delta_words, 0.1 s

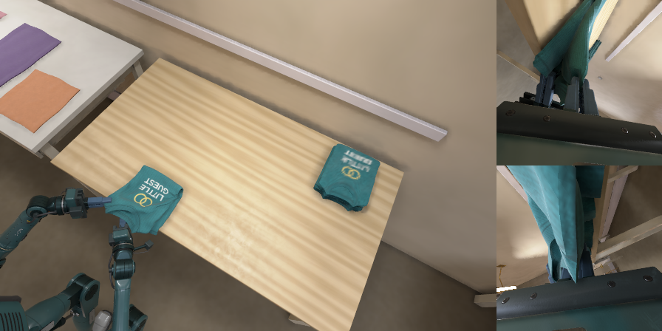R -435 1026 321, -27 19 94, -10 97 -23, 2. L -473 967 351, 95 24 20, 17 -93 34, 4. Base. Camera 1844, 3 89 46, 100 -3 0

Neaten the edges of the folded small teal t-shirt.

R right 1 down 4 near 3 close 2 L right 0 close 2
